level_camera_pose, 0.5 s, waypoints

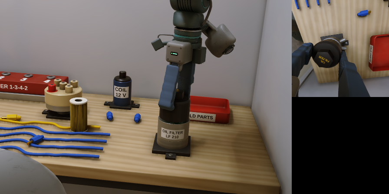R 102 316 895, -1 100 -1, 53 1 85, 71. Camera 429, 1 33 94, 100 -4 0
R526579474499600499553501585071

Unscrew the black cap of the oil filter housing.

R520579475499600500484500599061
